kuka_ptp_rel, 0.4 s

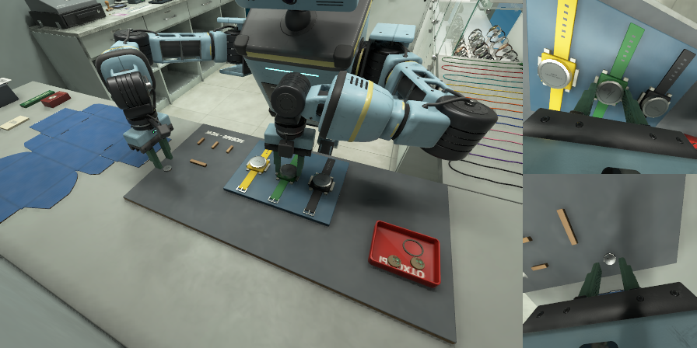R joints 135 43 -98 95 -80 90 -39, 551 -235 49, -1 1 -100, 100 0 -1, 32. L joints 124 32 -82 114 -85 98 -88, 442 103 46, 0 0 -100, -15 99 0, 46. Torso joints 325. Base. Camera 869 262 493, -61 -35 -71, -45 89 -5

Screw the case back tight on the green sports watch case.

R: PTP_REL {A1 -0.06, A2 -0.02, A3 -0.03, A4 -0.05, A5 -0.02, A6 -0.04, A7 -0.04}
L: PTP_REL {A1 -1.44, A2 -0.16, A3 1.55, A4 -0.10, A5 -0.64, A6 1.22, A7 -47.99}
L: GRIP(36.0)
